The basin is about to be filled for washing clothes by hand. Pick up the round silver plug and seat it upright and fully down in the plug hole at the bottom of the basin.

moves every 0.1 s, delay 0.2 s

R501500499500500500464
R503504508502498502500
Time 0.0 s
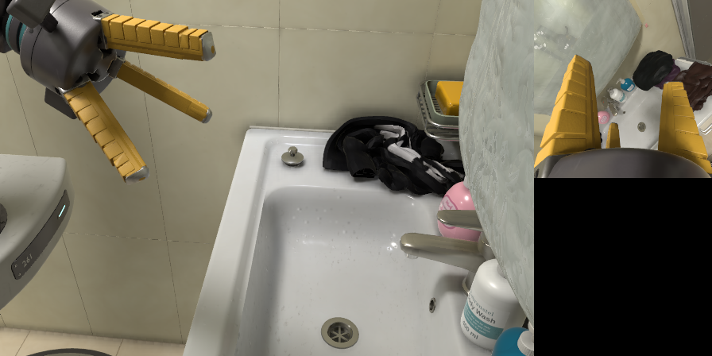C536 R483555349585538464450543425101e378499393

R507509522506496504500
R510515534509493506500
R512520542511492508500
R513524548512491509500
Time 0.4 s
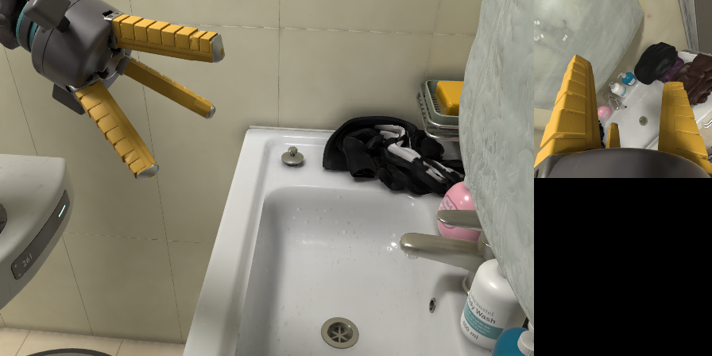C536 R484557355585543470451546426100e378499392

R514525552512491510500
R514524554511491511500
R514524554510491512500
R514524554509492513500
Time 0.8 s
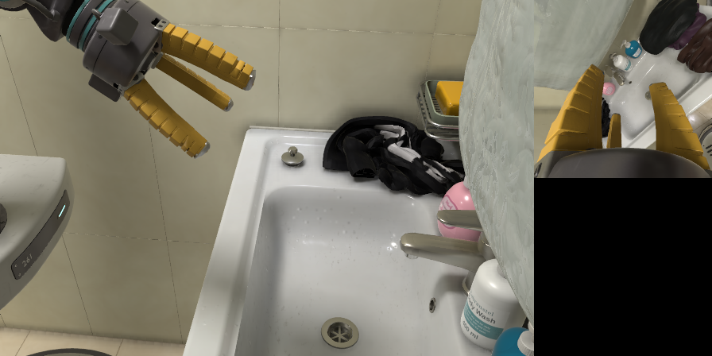C536 R489567374581558488453551428071e382499390

R514525555509493513500
R514525555508494513500
R513524555507495513500
R513524555506495512500
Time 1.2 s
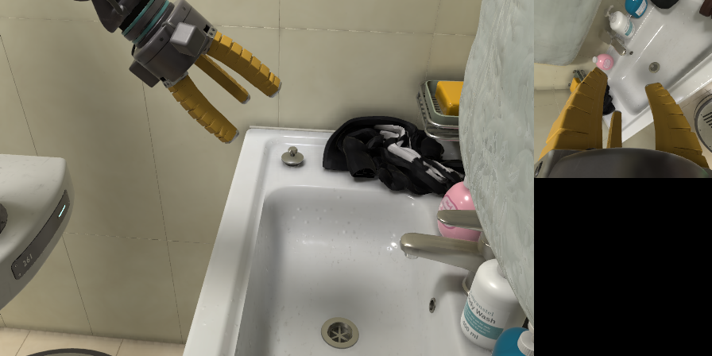C536 R494577396569573504451551429066e394499390

R513524555505496511500
R512524554504497511500
R512523553503498511500
R512524553502498512500
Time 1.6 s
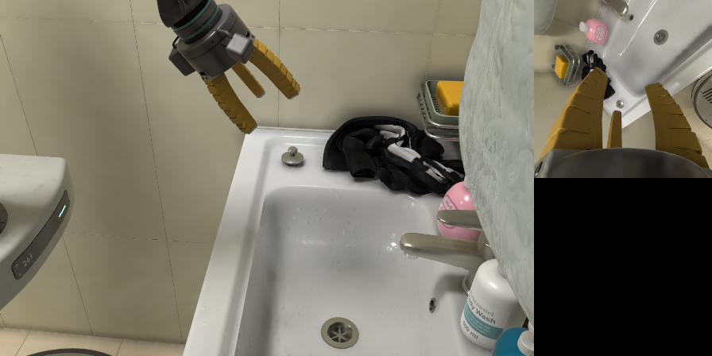C536 R500588418554583513446547430066e409502395

R512525552501499512500
R511527550501500512500
R510529548500501512500
R510531547499502512500
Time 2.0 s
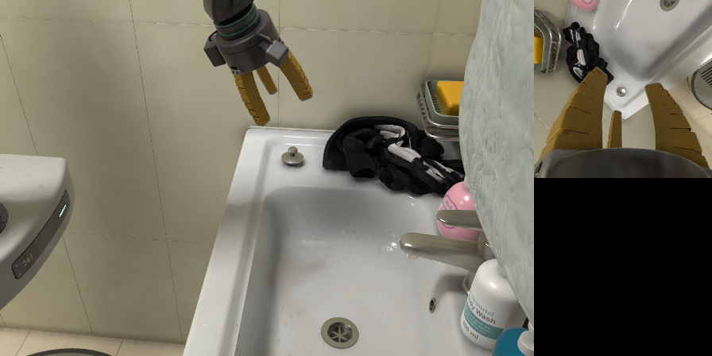C536 R505598440538591516440538430066e425511406

R510533545498503512500
R510535541497504511500
R509537536497504510500
R507536530497504509500
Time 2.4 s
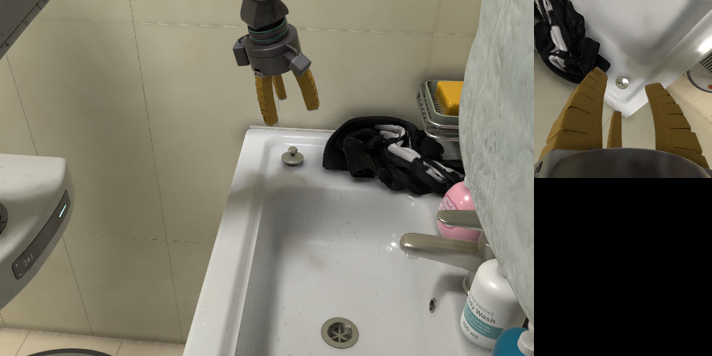C536 R509612459521597512431523431066e440526420

R506531525497504507500
R505524519498503505500
R504516512499502503500
R502508507499501502500
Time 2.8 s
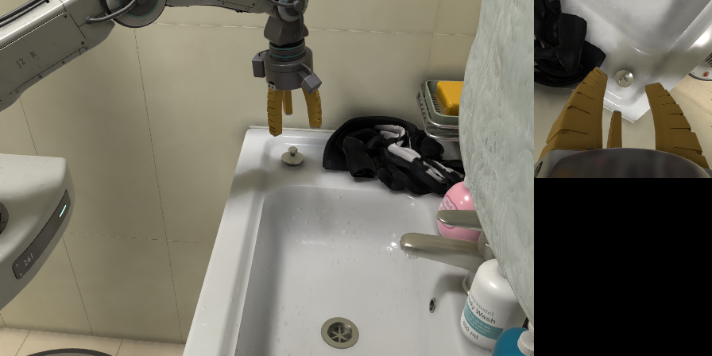C536 R511627472509599505425510435066e450550432

R501503503
R500501501
R500499500500501500500
hold
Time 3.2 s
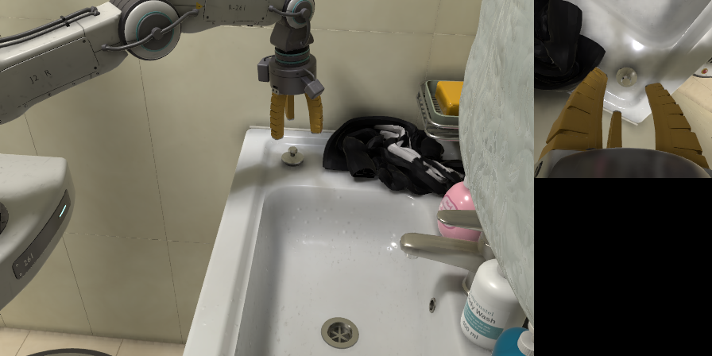C536 R512630475506600504424507436066e453564435

R500500499500500500500
hold
R499503498500500500472
R499511498
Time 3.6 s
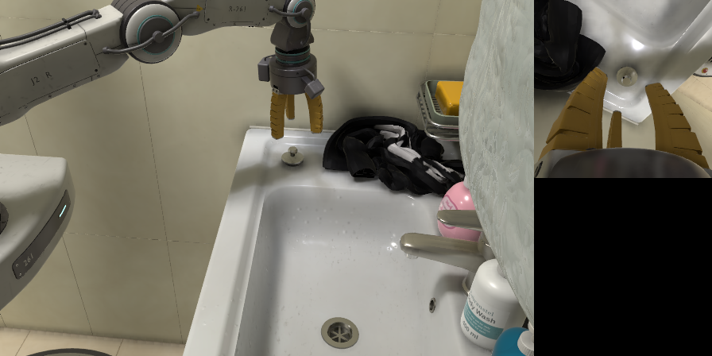C536 R512630475506600504424507436066e453565436

R498519498
R498525498
R499523499
R499519499
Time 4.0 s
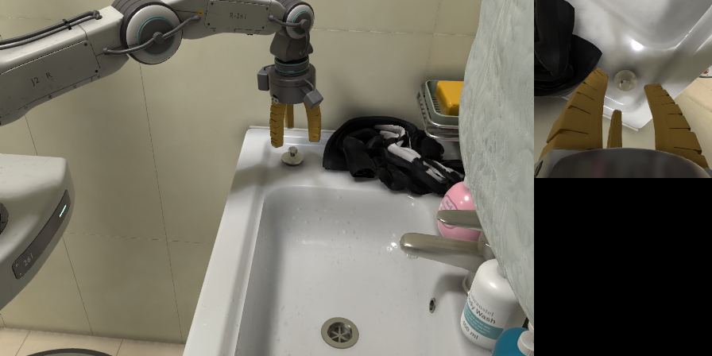C536 R512636475505600503423506436060e454566436

R499514499
R499508499
R500504499
hold
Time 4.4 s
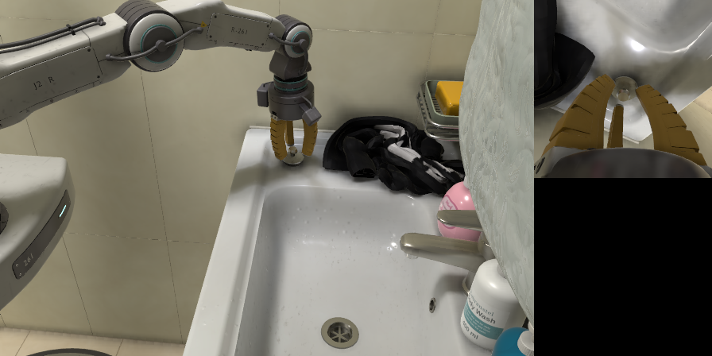C536 R512644475506600504423507436039e454569436

hold
hold
R499500499
R499500499500500500461
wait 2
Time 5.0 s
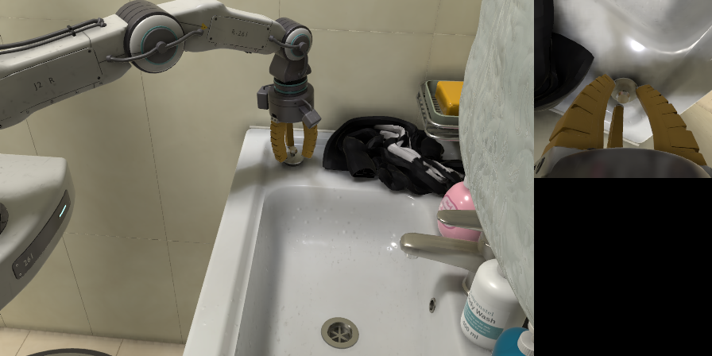C536 R512645474506600504423507436039e454569436

hold
hold
hold
hold
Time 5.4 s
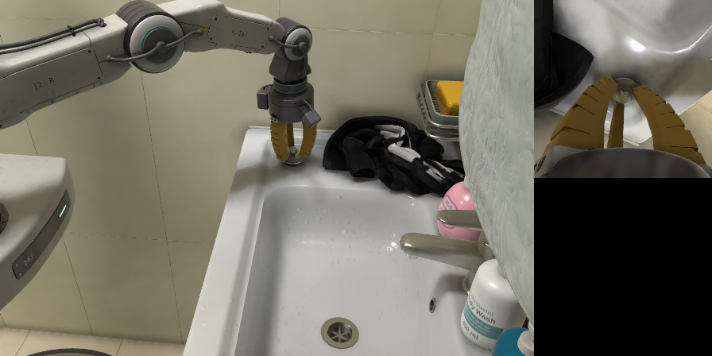C536 R512645475506600504423507436025e454569436

hold
R500499498
R500492496
R501484491500501500500
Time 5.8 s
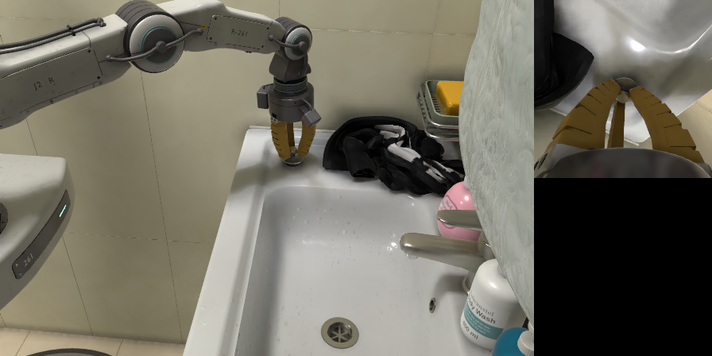C536 R512645475506600504423507436018e454569436

R503477482500503500500
R505476473500505500500
R507482462500507500500
R508491454500508500500
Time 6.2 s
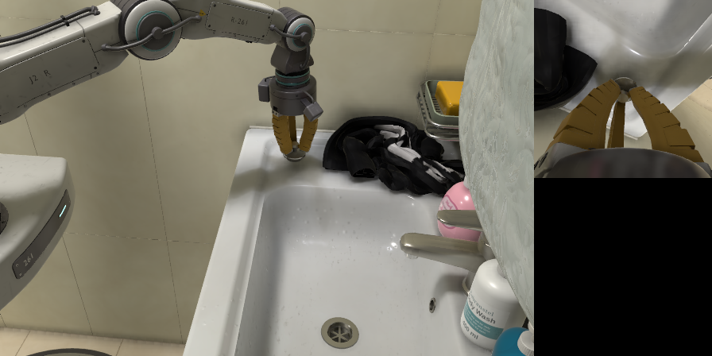C536 R513638469506600503422506438017e454563434

R510498447500510500500
R511501445500511500500
R511504444500511500500
R510507444500511500500
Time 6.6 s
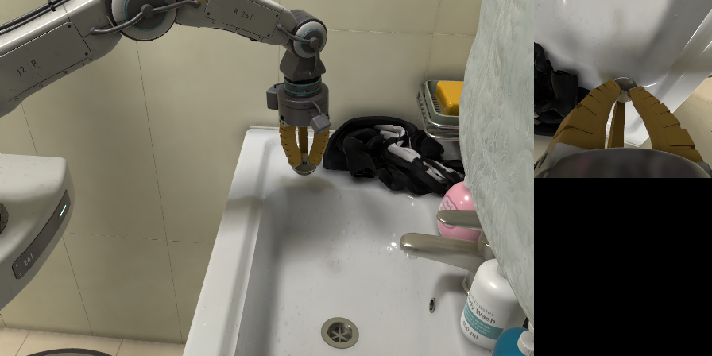C536 R517635450506600503414507449017e456552424

R510509444500511500500
R510511444500511500500
R511513445500511500500
R510515446500510500500
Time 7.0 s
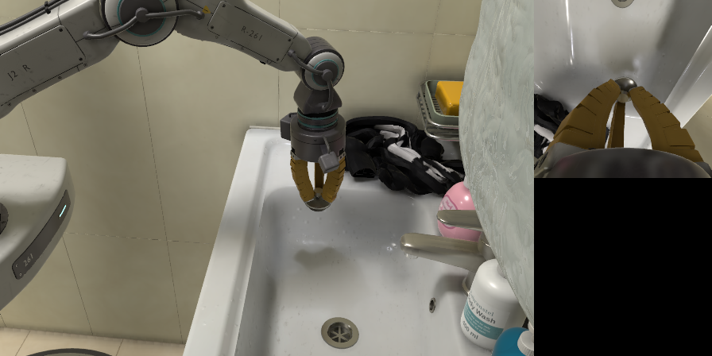C536 R522638427506600502407507464017e459549411

R510517448500510500500
R510519450500510499500
R508526455500509499500
R507531461500508500500
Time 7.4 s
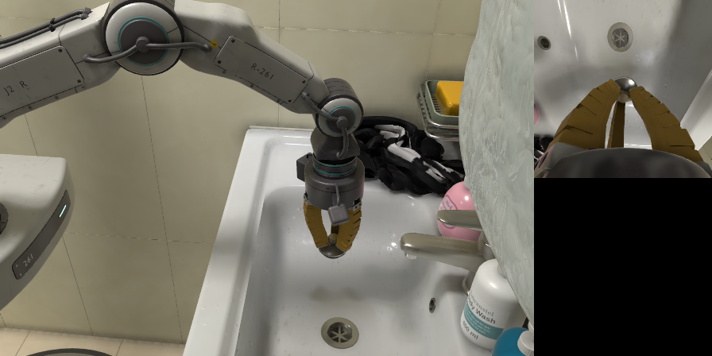C536 R527645404506600501403506479017e463553399

R505533471500505500500
R503531481500503499500
R501523490500502499500
R500515495
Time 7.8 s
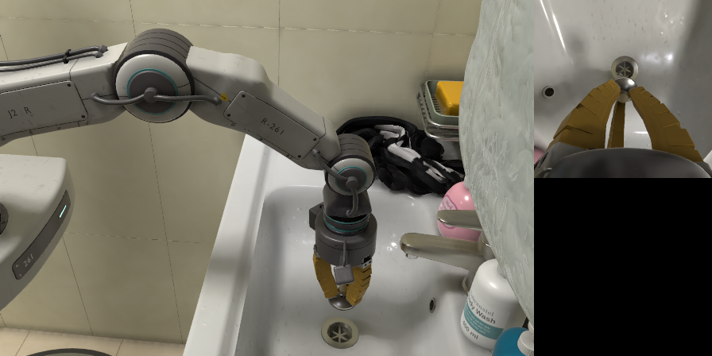C536 R530660389507600500401506488017e468566389

R500507498
R500502500
R500500500
hold
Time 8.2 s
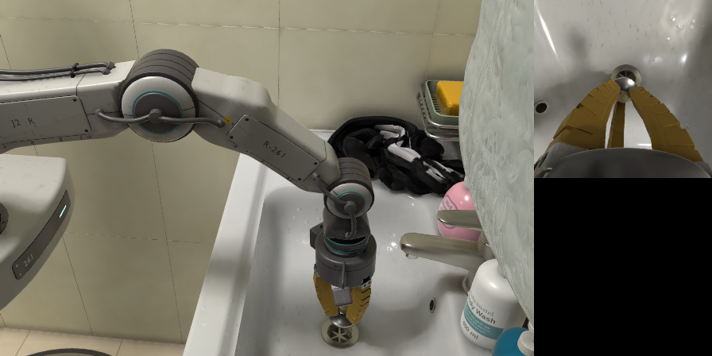C536 R530664388507600500401507490017e468570389

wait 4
R499499499
hold
R499499499
hold
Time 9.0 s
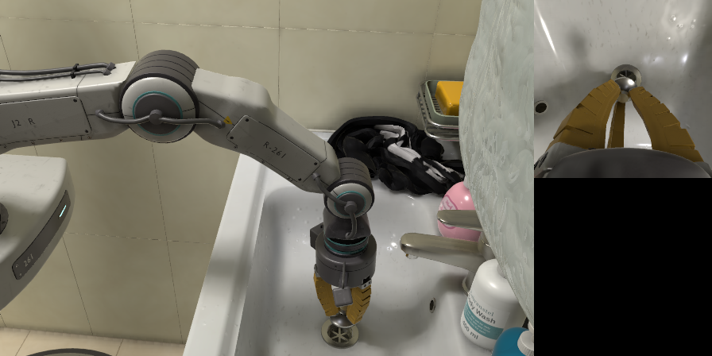C536 R530664388507600500401507489017e468570389

hold
R498505499
R498512499
R498516499
R499514499
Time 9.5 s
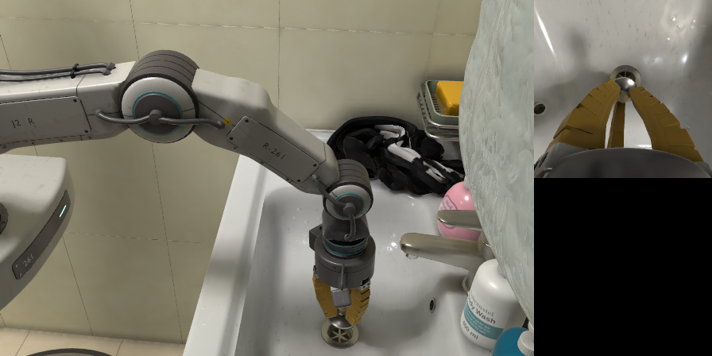C536 R529666388507600500401507489017e468570389

R499511499
R499509499
R500509500
R500509500
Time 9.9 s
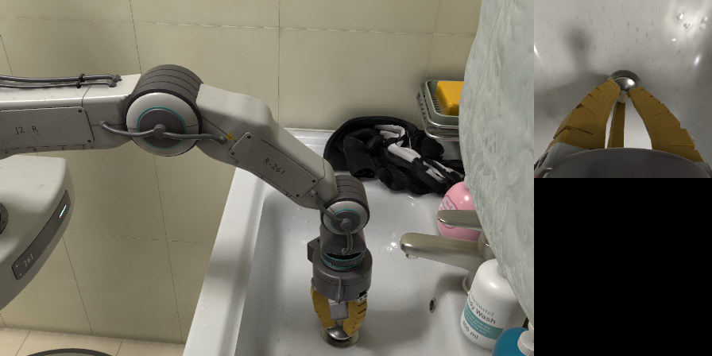C536 R529672388507600500401507490017e469574388

R500509500
R499511500
R499514500
R499516500
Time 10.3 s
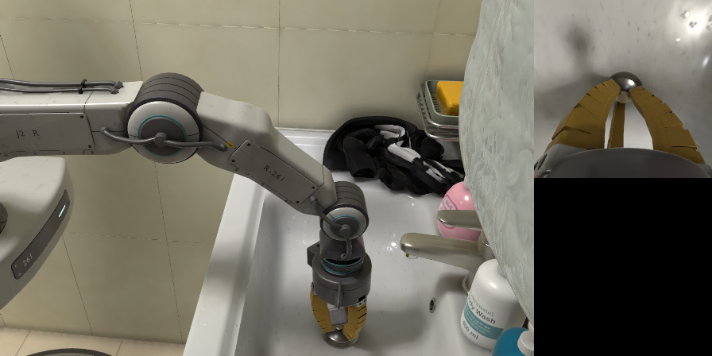C536 R529674388507600500401507490018e469577388

R499516500
R499513500
R498506500
R498501500
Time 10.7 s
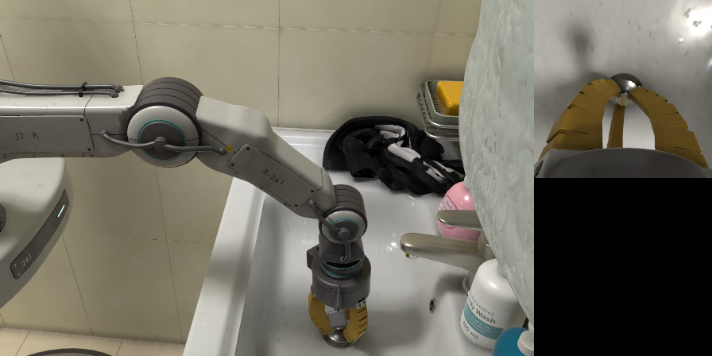C536 R529675388508600500401508490021e469579388

R498500500
hold
hold
R499503500
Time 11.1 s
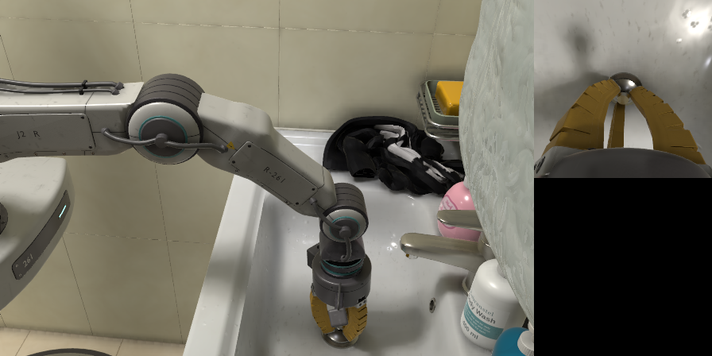C536 R529674388507600500401507489019e469577388

hold
R499503500500500500521
hold
R499502500
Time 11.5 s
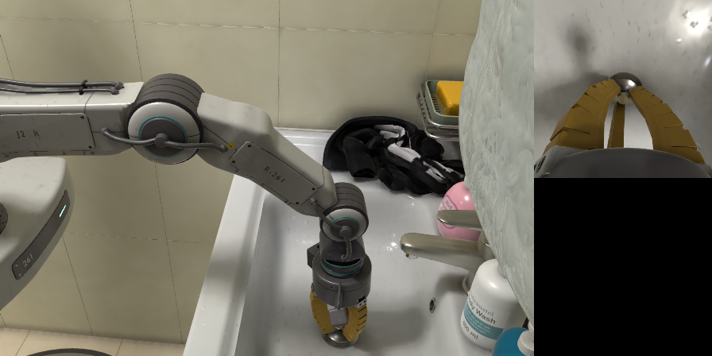C536 R529674388507600500401507489018e469577388

hold
hold
hold
hold
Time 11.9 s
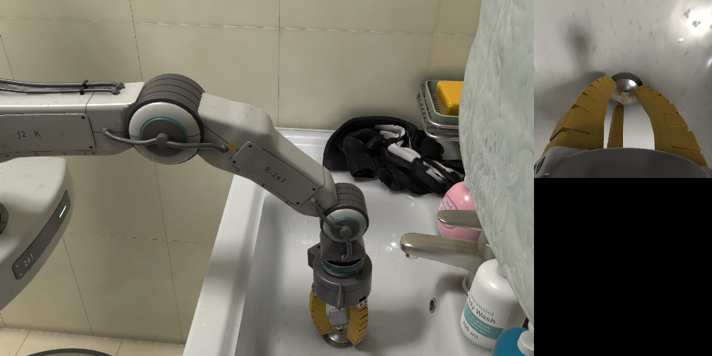C536 R530674388508600500401508489038e469577388

hold
hold
hold
R498499500
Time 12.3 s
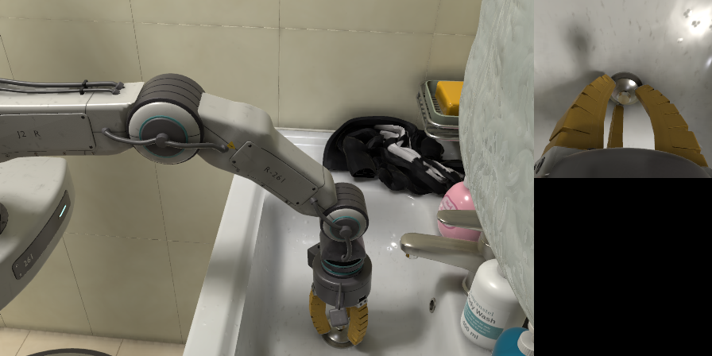C536 R530674388508600500401507489038e469577388

R498493500
R498484499500500498500
R496472499500500495500
R491464500500500492500
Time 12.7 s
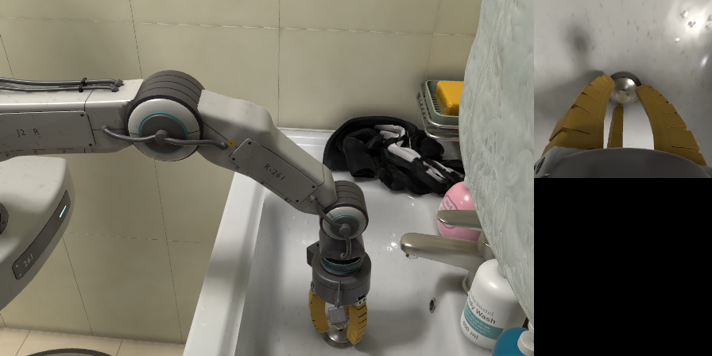C536 R529673388507600500401507489040e469576389

R484465500500500489500
R479469500500500487500
R476471500500500486500
R474470500500500485500
